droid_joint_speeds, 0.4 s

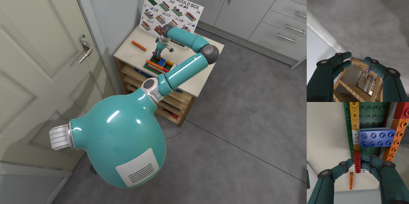R joints 95 125 -74 118 113 -64 -107, 409 -449 832, 16 14 -98, -52 85 3, 18, tips 0 -19 145, 12 16 146, -12 16 146. L joints 47 14 -122 25 -77 51 -44, 6 320 234, -68 31 -66, 1 -90 -43, 30, tips 0 24 146, 12 -23 147, -12 -23 147. Torso joints 320. Base. Camera -267 -17 1828, 35 -21 -91, -48 -88 2

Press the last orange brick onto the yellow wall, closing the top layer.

[0.07, -0.45, 0.41, -0.36, -0.10, -0.55, 0.36, 0.79, 0.000, -0.006, 0.000, 0.000, 0.007, 0.000, 0.000, 0.007, 0.000, 0.00, 0.00, 0.00, -0.01, 0.00, 0.00, -0.01, 0.76, 0.000, 0.000, 0.000, 0.000, 0.000, 0.000, 0.000, 0.000, 0.000, 0.000, 0.000, 0.000, 0.000]
